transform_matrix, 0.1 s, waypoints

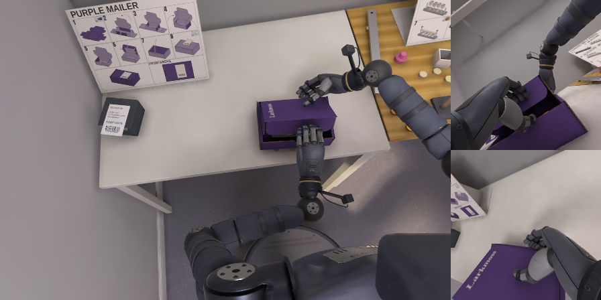R 599 -38 917, -31 83 -46, 82 -2 -57, 63, tips 15 8 125, 21 86 125, 4 86 125, -12 86 122, -27 88 109. L 457 -34 927, 84 -15 -52, -51 9 -85, 41, tips 15 -18 124, 21 -74 125, 4 -74 124, -13 -76 121, -28 -78 109. Base. Camera 137 198 1772, 35 4 -94, -11 -99 -8
right matrix: 0.484 0.820 -0.307 0.599 0.554 -0.015 0.833 -0.038 0.678 -0.573 -0.461 0.917; gripper: 0.063; thumb: 0.015 0.008 0.125; index: 0.021 0.086 0.125; middle: 0.004 0.086 0.125; ring: -0.012 0.086 0.122; little: -0.027 0.088 0.109
left matrix: -0.178 -0.512 0.840 0.457 -0.984 0.093 -0.152 -0.034 0.000 -0.854 -0.520 0.927; gripper: 0.041; thumb: 0.015 -0.018 0.124; index: 0.021 -0.074 0.125; middle: 0.004 -0.074 0.124; ring: -0.013 -0.076 0.121; little: -0.028 -0.078 0.109
base: 0.000 0.000 0.000

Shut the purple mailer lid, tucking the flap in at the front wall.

right matrix: 0.473 0.827 -0.303 0.598 0.553 -0.011 0.833 -0.036 0.686 -0.562 -0.463 0.915; thumb: 0.015 0.008 0.124; index: 0.021 0.085 0.125; ring: -0.013 0.086 0.121; little: -0.028 0.086 0.110
left matrix: -0.194 -0.544 0.816 0.459 -0.981 0.110 -0.159 -0.033 -0.003 -0.832 -0.555 0.922; thumb: 0.015 -0.019 0.124; middle: 0.004 -0.076 0.125; ring: -0.012 -0.076 0.121; little: -0.027 -0.079 0.109
